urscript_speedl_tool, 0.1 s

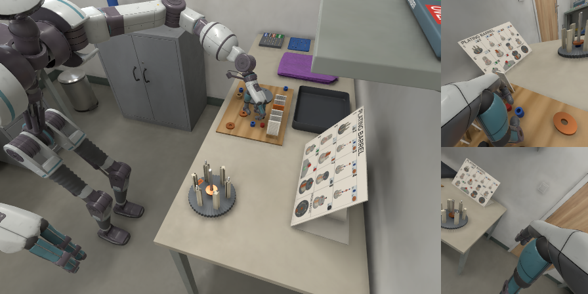R -361 504 193, 0 100 0, 96 0 -27, 119, tips 21 -14 152, 30 130 154, 6 130 155. L 144 793 933, -9 98 -17, -63 8 77, 19, tips 24 -31 133, 26 -86 135, 9 -54 93. Base. Camera 844, -1 73 68, 100 2 0

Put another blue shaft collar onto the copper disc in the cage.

speedl(in_tool([0.000, 0.000, 0.000, 0.00, 0.00, 0.00]), a=5) # right
rq_move(0) # right
set_thumb([0.000, 0.000, 0.000]) # right
set_index([0.000, 0.000, 0.000]) # right
set_middle([0.000, 0.000, 0.000]) # right
speedl(in_tool([0.017, -0.045, 0.109, 0.00, 0.00, 0.00]), a=5) # left
rq_move(215) # left
set_thumb([0.000, 0.000, 0.000]) # left
set_index([0.000, 0.000, 0.000]) # left
set_middle([0.000, 0.000, 0.000]) # left
set_base([0.000, 0.000, 0.00])
